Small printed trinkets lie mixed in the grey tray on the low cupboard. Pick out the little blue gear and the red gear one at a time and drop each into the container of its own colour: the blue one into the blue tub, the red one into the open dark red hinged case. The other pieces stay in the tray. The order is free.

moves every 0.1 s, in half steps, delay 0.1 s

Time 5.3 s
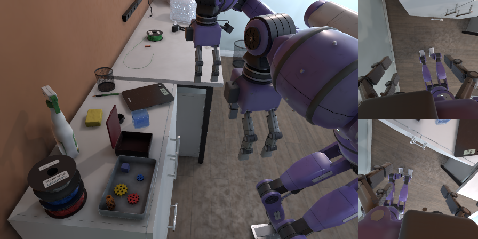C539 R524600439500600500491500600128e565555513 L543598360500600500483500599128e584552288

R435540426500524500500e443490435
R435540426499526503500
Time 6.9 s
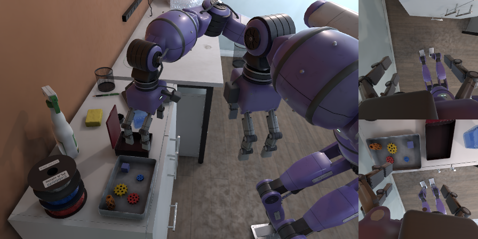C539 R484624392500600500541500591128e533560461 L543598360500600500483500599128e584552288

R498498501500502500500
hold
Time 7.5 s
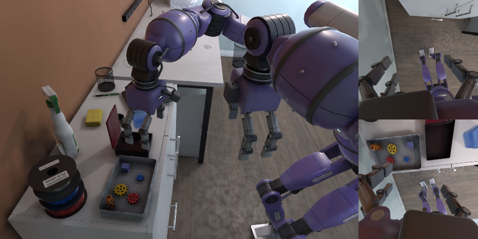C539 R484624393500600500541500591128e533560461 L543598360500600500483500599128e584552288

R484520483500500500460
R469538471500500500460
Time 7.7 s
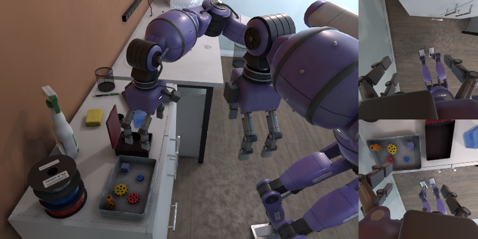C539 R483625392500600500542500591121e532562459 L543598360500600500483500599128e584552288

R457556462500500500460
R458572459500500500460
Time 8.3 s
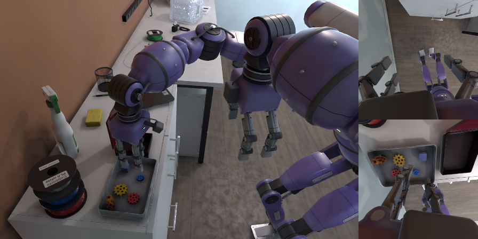C539 R472647382501600500541499591040e528577443 L543598360500600500483500599128e584552288

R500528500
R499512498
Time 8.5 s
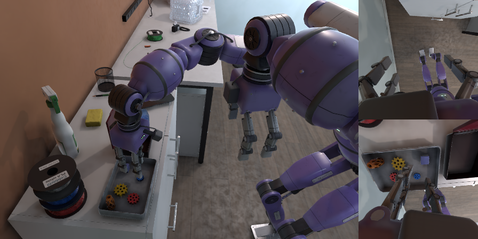C539 R472651382500600500541500591040e528578443 L543598360500600500483500599128e584552288

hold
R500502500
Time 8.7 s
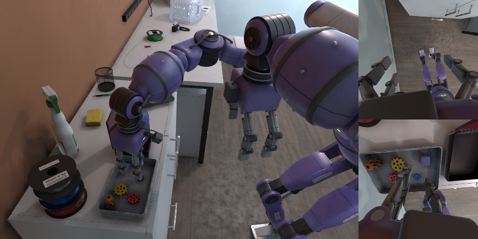C539 R471652381500600500541500591040e528579443 L543598360500600500483500599128e584552288

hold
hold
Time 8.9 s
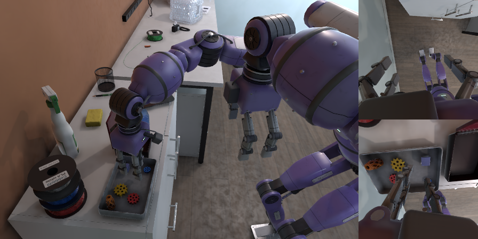C539 R471652381500600500541500591040e528579443 L543598360500600500483500599128e584552288

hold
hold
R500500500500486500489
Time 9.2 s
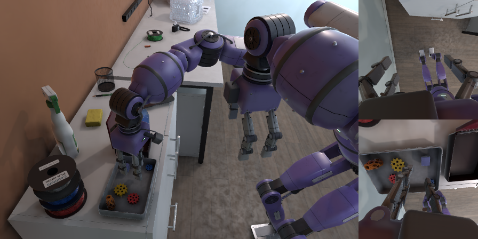C539 R471652381500600500541500591040e528579443 L543598360500600500483500599128e584552288

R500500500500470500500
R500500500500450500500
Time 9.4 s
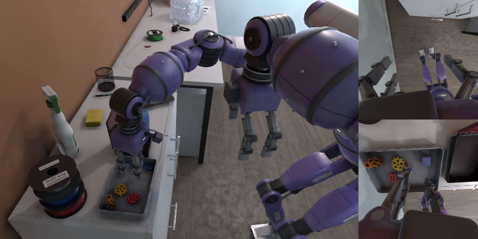C539 R472652381500600500534500594040e528579443 L543598360500600500483500599128e584552288

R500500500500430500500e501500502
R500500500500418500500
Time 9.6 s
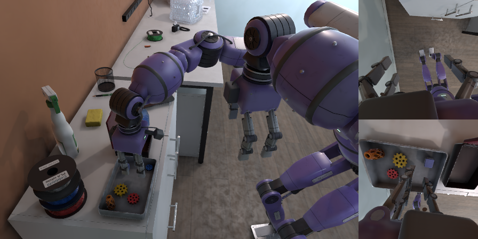C539 R472652381500600500506500600029e528579443 L543598360500600500483500599128e584552288

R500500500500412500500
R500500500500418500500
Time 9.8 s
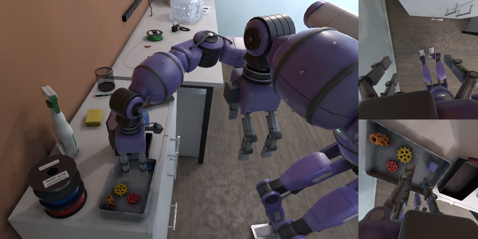C539 R472652381500600500481500598029e528580443 L543598360500600500483500599128e584552288

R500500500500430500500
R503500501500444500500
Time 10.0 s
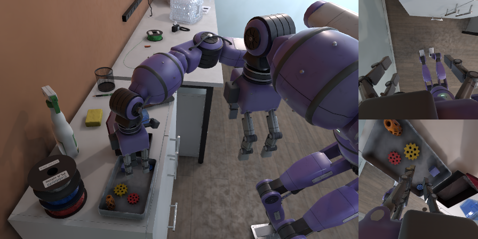C539 R472652381500600500453500588029e527580443 L543598360500600500483500599128e584552288

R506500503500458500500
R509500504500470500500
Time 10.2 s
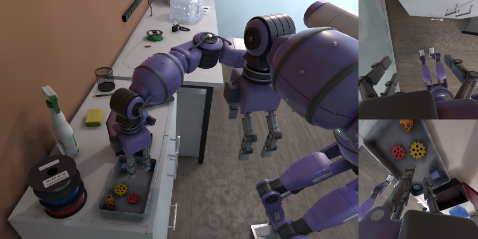C539 R472652382500600500434500575029e527581444 L543598360500600500483500599128e584552288

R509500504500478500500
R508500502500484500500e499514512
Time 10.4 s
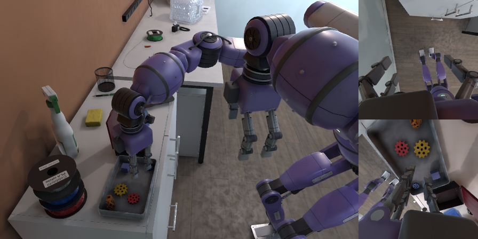C539 R473652382500600500429500570029e527581445 L543598360500600500483500599128e584552288

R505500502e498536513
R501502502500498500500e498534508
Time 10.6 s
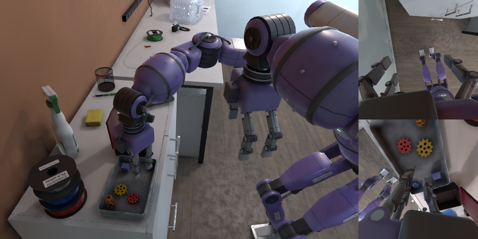C539 R474652382500600500425500566029e527584447 L543598360500600500483500599128e584552288

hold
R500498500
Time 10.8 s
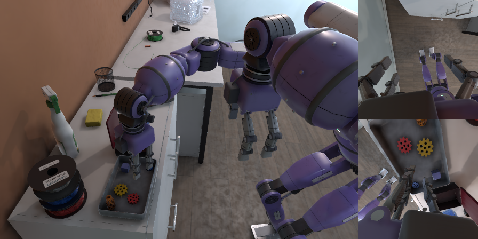C539 R474653382500600500425500566029e527586448 L543598360500600500483500599128e584552288

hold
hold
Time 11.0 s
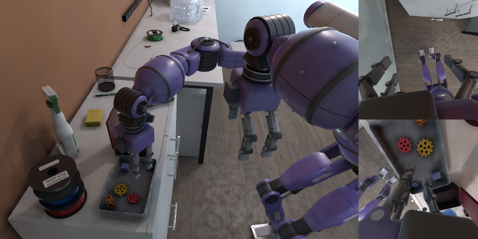C539 R474652382500600500425500566029e527586448 L543598360500600500483500599128e584552288

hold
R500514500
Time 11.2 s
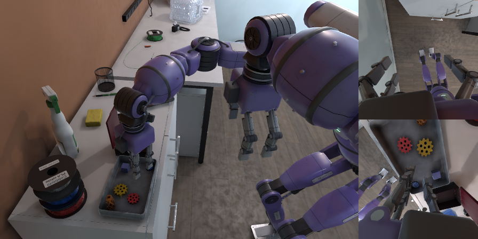C539 R474652383500600500425500566029e527586448 L543598360500600500483500599128e584552288

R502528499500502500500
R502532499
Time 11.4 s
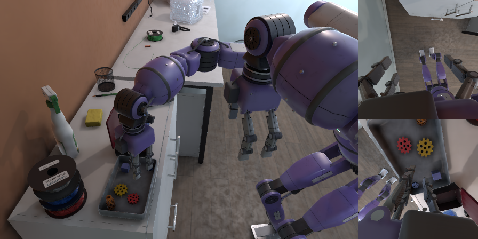C539 R474654383500600500425500566029e527587448 L543598360500600500483500599128e584552288

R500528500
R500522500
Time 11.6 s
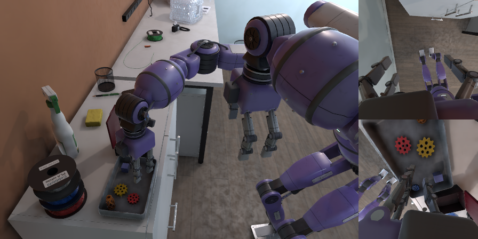C539 R474658382500600500426500567029e527589448 L543598360500600500483500599128e584552288

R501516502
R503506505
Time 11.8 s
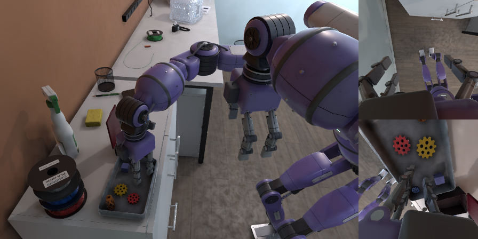C539 R474660382500600500426500567029e527590448 L543598360500600500483500599128e584552288

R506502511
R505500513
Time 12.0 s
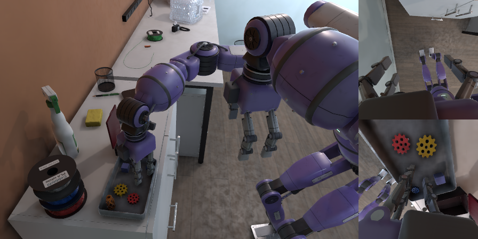C539 R475660384500600500426500567029e527590449 L543598360500600500483500599128e584552288

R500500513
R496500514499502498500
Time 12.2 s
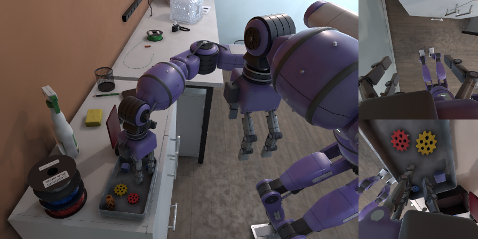C539 R475660385499600500426499567029e527590450 L543598360500600500483500599128e584552288

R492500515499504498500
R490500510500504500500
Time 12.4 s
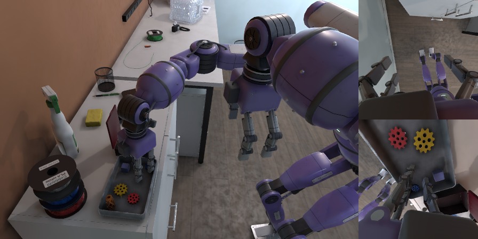C539 R474660387500600500427500568029e527590452 L543598360500600500483500599128e584552288

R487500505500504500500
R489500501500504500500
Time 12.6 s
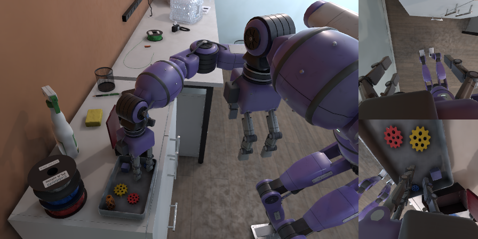C539 R473660387500600500427500569029e527590452 L543598360500600500483500599128e584552288

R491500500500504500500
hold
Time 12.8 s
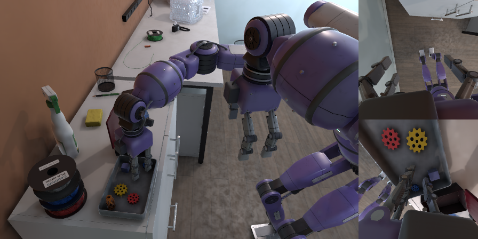C539 R472660387500600500429500570029e527591450 L543598360500600500483500599128e584552288

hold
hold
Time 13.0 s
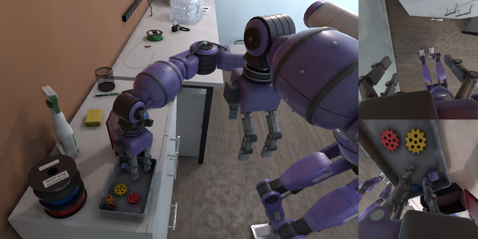C539 R472660387500600500429500570029e527591450 L543598360500600500483500599128e584552288

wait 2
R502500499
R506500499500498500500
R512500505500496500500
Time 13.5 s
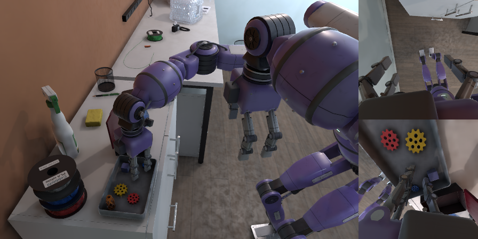C539 R472660387500600500429500570029e527590450 L543598360500600500483500599128e584552288

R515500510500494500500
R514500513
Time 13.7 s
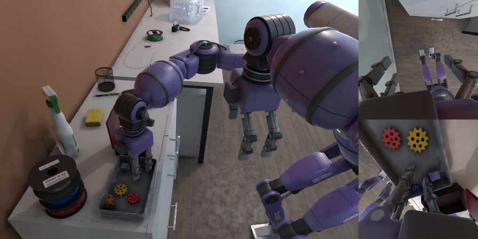C539 R473660388500600500428500569029e527590452 L543598360500600500483500599128e584552288

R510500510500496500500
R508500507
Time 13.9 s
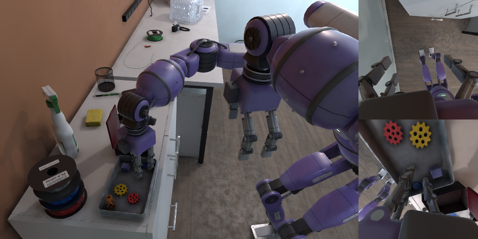C539 R474660389500600500427500568029e527590454 L543598360500600500483500599128e584552288

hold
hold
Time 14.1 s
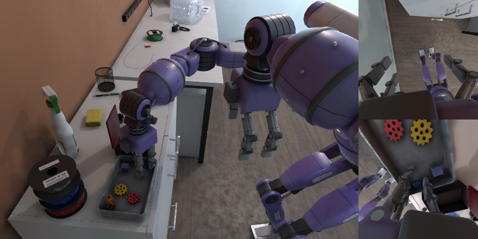C539 R476660390500600500426500567029e527590456 L543598360500600500483500599128e584552288

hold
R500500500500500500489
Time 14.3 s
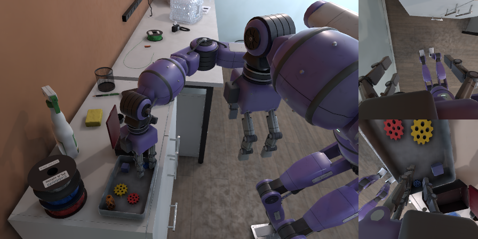C539 R476660390500600500426500567029e527590456 L543598360500600500483500599128e584552288

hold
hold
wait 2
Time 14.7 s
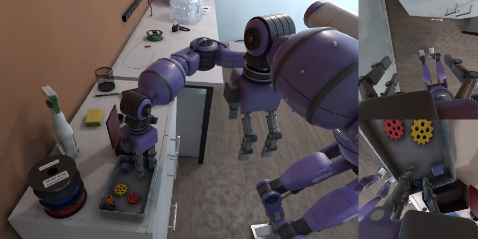C539 R476660390500600500426500567023e527590456 L543598360500600500483500599128e584552288

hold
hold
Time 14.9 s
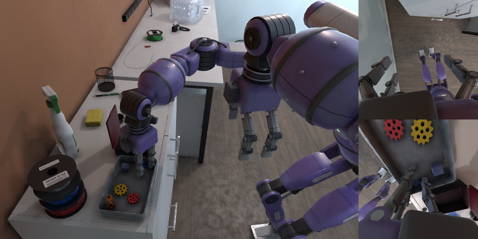C539 R476660390500600500426500567022e527590456 L543598360500600500483500599128e584552288

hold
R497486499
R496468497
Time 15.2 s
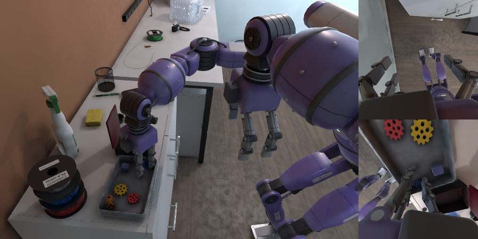C539 R476660390500600500426500567022e527590456 L543598360500600500483500599128e584552288

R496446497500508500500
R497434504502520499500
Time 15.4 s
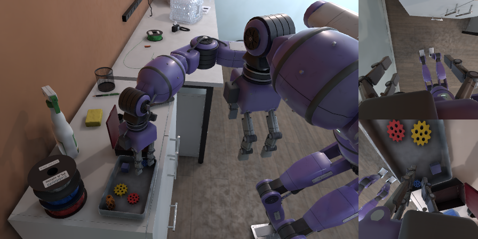C539 R475654390500600500427500569022e527587456 L543598360500600500483500599128e584552288

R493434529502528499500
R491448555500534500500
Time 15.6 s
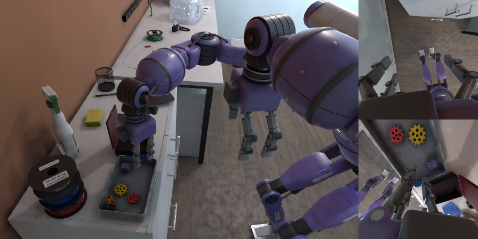C539 R474646392500600501435499576022e528583457 L543598360500600500483500599128e584552288

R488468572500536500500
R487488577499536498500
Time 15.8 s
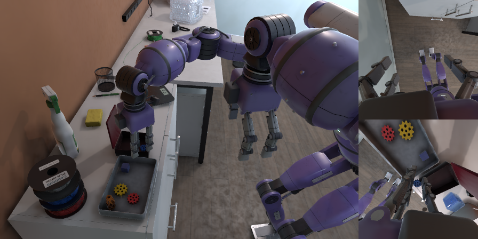C539 R473642400499600500446500584022e529581463 L543598360500600500483500599128e584552288

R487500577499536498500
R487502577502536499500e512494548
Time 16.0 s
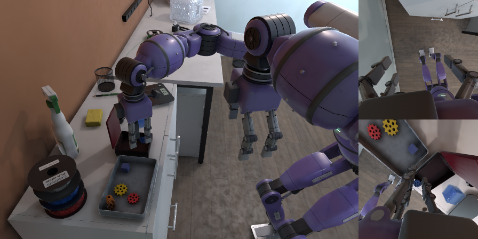C539 R472642406500600499455500590022e529581466 L543598360500600500483500599128e584552288

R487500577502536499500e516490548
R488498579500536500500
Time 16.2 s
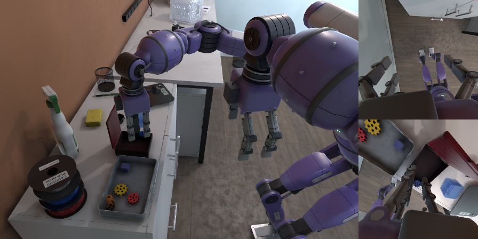C539 R470642417500600500472500596022e531580474 L543598360500600500483500599128e584552288

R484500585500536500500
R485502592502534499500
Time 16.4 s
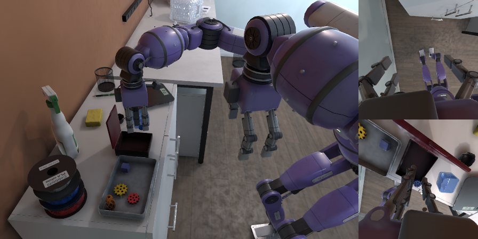C539 R469642426500600500485500599022e533580480 L543598360500600500483500599128e584552288

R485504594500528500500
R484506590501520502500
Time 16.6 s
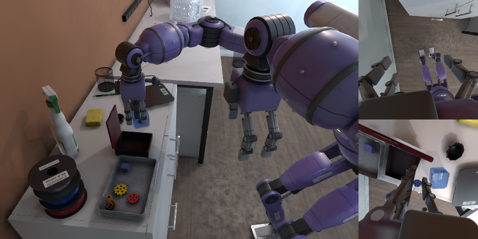C539 R467643436500600500496500600022e536580485 L543598360500600500483500599128e584552288

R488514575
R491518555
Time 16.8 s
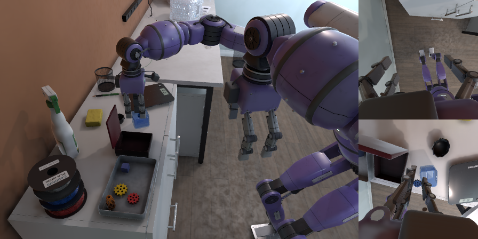C539 R465644445500600500500500600022e537580489 L543598360500600500483500599128e584552288

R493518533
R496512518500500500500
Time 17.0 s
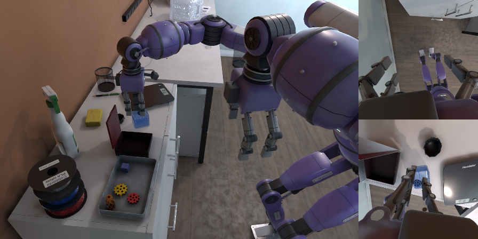C539 R465645449500600500500500600022e538581490 L543598360500600500483500599128e584552288

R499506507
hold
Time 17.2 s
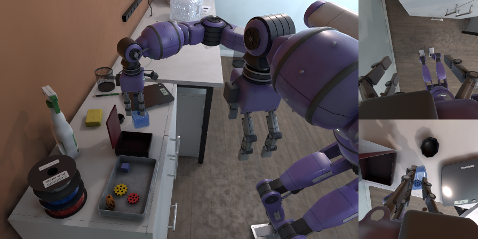C539 R464647450500600500500500600022e538582491 L543598360500600500483500599128e584552288

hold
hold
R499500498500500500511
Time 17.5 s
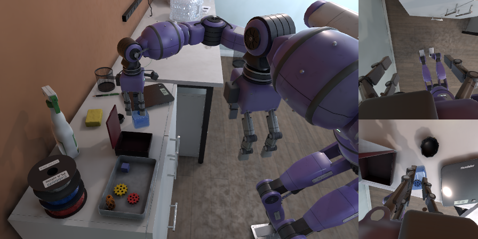C539 R465647450500600500500500600022e538582491 L543598360500600500483500599128e584552288

hold
R500500500
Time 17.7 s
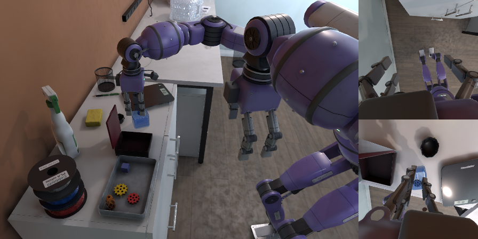C539 R464647450500600500500500600022e538582491 L543598360500600500483500599128e584552288

hold
hold
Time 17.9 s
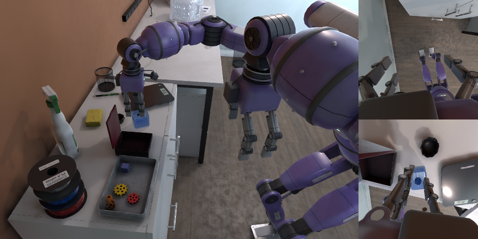C539 R464647450500600500500500600033e538582491 L543598360500600500483500599128e584552288

hold
hold
